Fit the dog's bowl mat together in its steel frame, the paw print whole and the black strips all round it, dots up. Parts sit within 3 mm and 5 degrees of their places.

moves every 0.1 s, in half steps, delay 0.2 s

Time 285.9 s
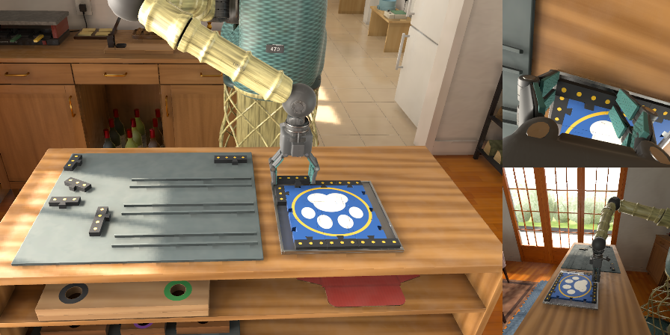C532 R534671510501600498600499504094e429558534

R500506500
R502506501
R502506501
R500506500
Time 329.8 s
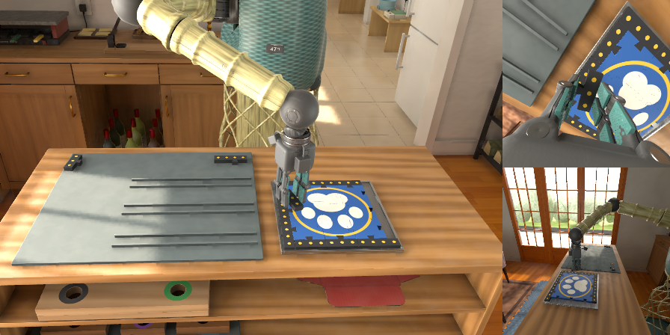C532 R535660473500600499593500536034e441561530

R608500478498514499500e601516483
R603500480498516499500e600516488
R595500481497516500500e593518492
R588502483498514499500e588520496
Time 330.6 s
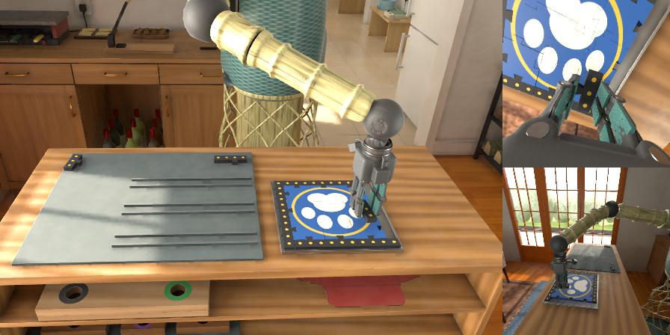C532 R578661464501600500599499514034e481570526

R532522493497510500500e538524501
R522518495
R514512499500502500500
R507506498
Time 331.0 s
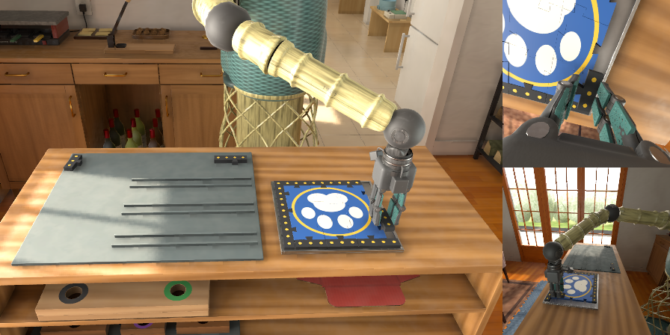C532 R587666463501600499600499505034e490575527

R501504498
hold
hold
hold
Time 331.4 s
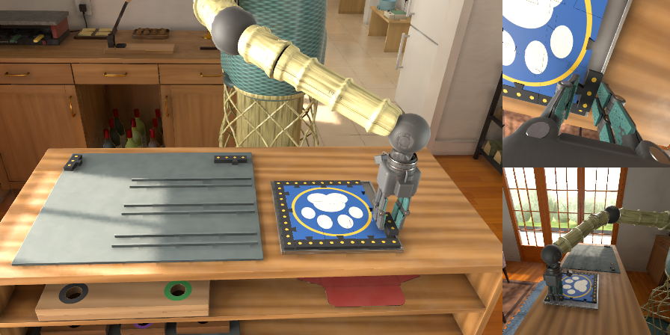C532 R588668462501600499600499505034e492576527

hold
hold
R497500500
hold
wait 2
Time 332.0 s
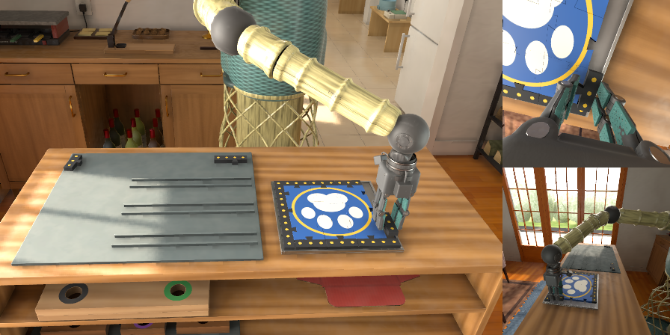C532 R588668462501600499600499505034e491576527

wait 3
R500502500
R500506497499502502500
R500508497
R500508500
R499508502
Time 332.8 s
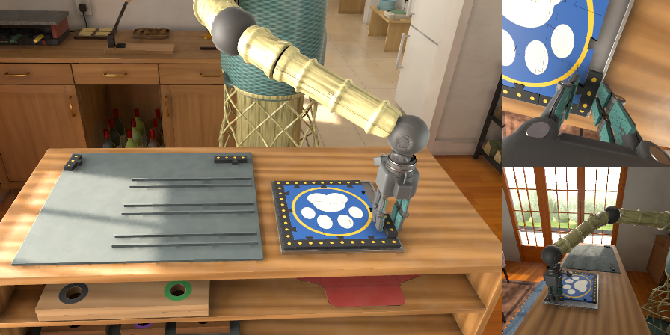C532 R587669462500600499600500504034e492576527

R499510502
R497510500500500500500
R497510500
R497512500
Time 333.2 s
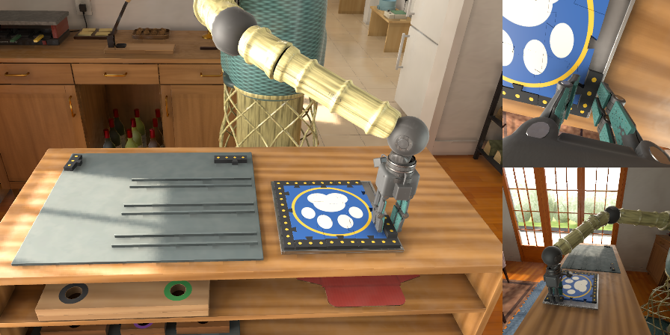C532 R587669462500600498600500504034e492576527

hold
R496512499
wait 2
R496506499
R497500500
R497496500
R499494502
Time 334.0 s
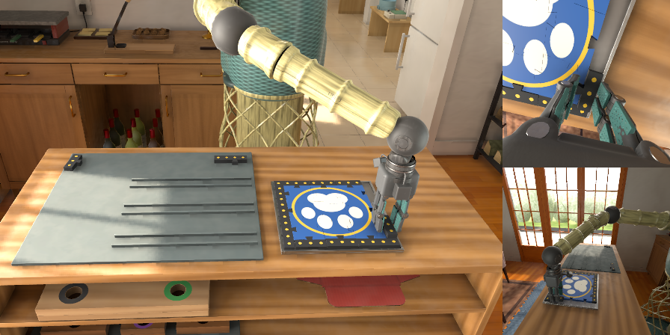C532 R587669462500600498600500504034e492576527

R502496501500498500500
R503500503
R502506501
R500506500
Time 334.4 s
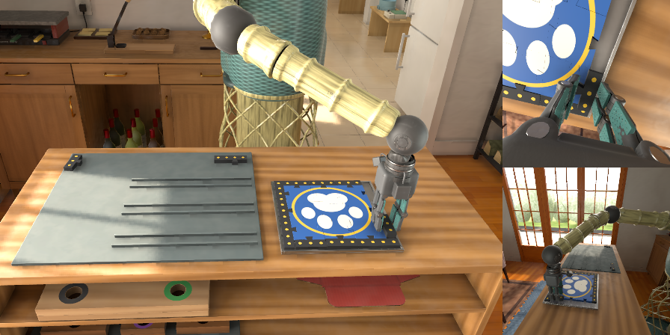C532 R587669462500600498600500505034e492576527

R500506500
R500508500
R499510502
hold
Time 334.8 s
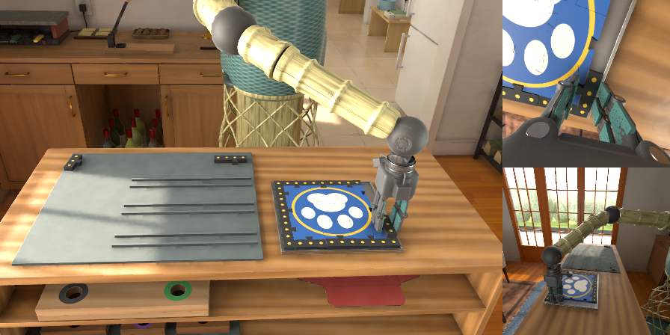C532 R587669462500600498600500505034e492576527

R499510502
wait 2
R499504502
R500498500e496504499
R500496500
